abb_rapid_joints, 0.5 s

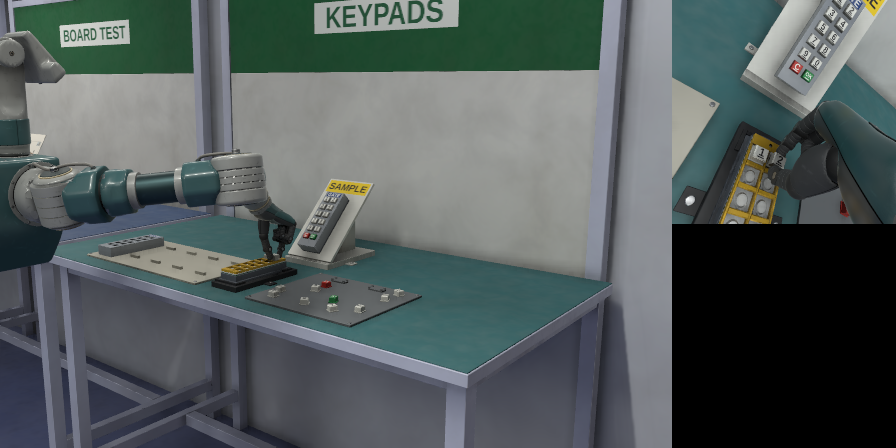R joints 103 56 -107 107 61 -63 65, 589 -209 879, 0 0 -100, 100 -10 0, 5, tips 15 32 125, 16 60 126, 6 45 63, -10 43 56, -22 42 51. Torso joints 579. Base. Camera -648 -1428 1300, 76 63 -20, 64 -77 0
MoveAbsJ [103.1,56.5,-107.3,107.3,61.1,-62.9,65.5], vmax, fine, tool0;
g_MoveTo 5.4;
Set_thumb [15.3,32.2,124.6];
Set_index [15.7,60.0,125.7];
Set_middle [6.5,45.1,62.5];
Set_ring [-10.4,43.1,55.6];
Set_little [-22.1,42.0,50.8];
Set_torso [578.6];
Set_base [0.0,0.0,0.0];

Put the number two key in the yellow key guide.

MoveAbsJ [103.0,56.4,-107.4,107.2,61.2,-62.9,65.5], vmax, fine, tool0;
g_MoveTo 10.8;
Set_thumb [15.3,28.9,124.6];
Set_index [14.4,65.4,125.4];
Set_middle [6.4,45.1,62.4];
Set_ring [-10.6,43.4,55.4];
Set_little [-21.7,42.0,50.8];
Set_base [0.0,0.1,0.0];
